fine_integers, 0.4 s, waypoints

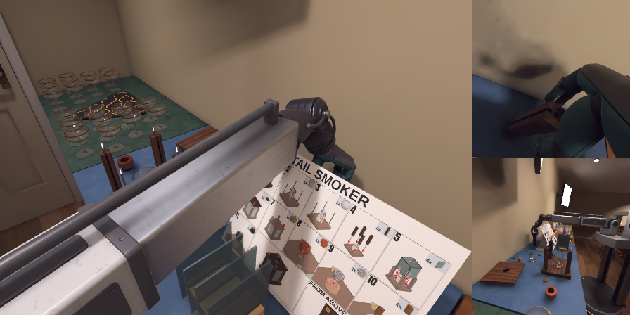R 899 -66 1004, -10 2 -100, 84 -54 -9, 48, tips 15 16 122, 24 79 123, 6 80 123, -9 31 78, -18 32 70. Base. Camera 337 -225 1457, 64 52 -56, 61 -79 -2
89875,-6638,100425,-26967,-14719,1110,4840,1489,1573,12193,2351,7873,12296,618,7951,12254,-876,3131,7811,-1841,3208,7032,0,0,0

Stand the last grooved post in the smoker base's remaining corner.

89863,-6641,100474,-26969,-14728,1110,3889,1489,2073,12193,2351,7373,12296,618,7551,12254,-881,3104,7667,-1803,3265,7050,-1,50,0
